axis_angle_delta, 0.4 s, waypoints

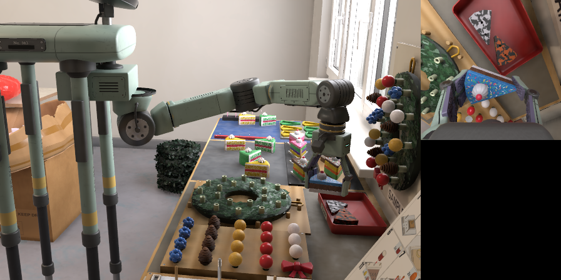R 755 -265 116, 1 0 -100, 73 -68 1, 83. Base. Camera 412 -1306 553, 3 96 -29, 100 -3 1

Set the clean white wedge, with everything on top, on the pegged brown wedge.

position: 1.3 14.8 -0.1; rotation: 0.02 0.02 -1.00 18.5; gripper: 7.7
